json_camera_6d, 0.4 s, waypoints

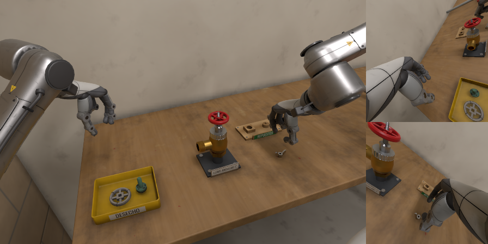R 291 43 667, 7 83 56, -30 -51 80, 19, tips 16 26 122, 17 75 123, 7 47 81, -11 43 71. L -217 7 592, 8 83 55, -38 54 -75, 39, tips 14 -23 134, 25 -78 135, 7 -79 135, -11 -44 71. Base. Camera 510, -7 -83 -55
{"right": {"position": [0.291, 0.043, 0.667], "rotation": [-0.951, 0.222, -0.216, -0.302, -0.515, 0.802], "gripper": 0.019, "thumb": [0.016, 0.026, 0.122], "index": [0.017, 0.075, 0.123], "middle": [0.007, 0.047, 0.081], "ring": [-0.011, 0.043, 0.071]}, "left": {"position": [-0.217, 0.007, 0.592], "rotation": [0.924, 0.150, -0.353, -0.376, 0.538, -0.754], "gripper": 0.039, "thumb": [0.014, -0.023, 0.134], "index": [0.025, -0.078, 0.135], "middle": [0.007, -0.079, 0.135], "ring": [-0.011, -0.044, 0.071]}, "base": [0.000, 0.000, 0.000]}

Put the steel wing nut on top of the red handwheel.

{"right": {"position": [0.302, 0.057, 0.677], "rotation": [-0.944, 0.234, -0.234, -0.324, -0.510, 0.797], "gripper": 0.014, "thumb": [0.016, 0.031, 0.121], "index": [0.018, 0.070, 0.122], "middle": [0.007, 0.047, 0.080], "ring": [-0.011, 0.044, 0.071]}, "left": {"position": [-0.217, 0.007, 0.592], "rotation": [0.924, 0.151, -0.352, -0.376, 0.537, -0.755], "gripper": 0.039, "thumb": [0.014, -0.023, 0.134], "index": [0.025, -0.079, 0.135], "middle": [0.007, -0.079, 0.135], "ring": [-0.011, -0.044, 0.071]}, "base": [0.000, 0.000, 0.000]}
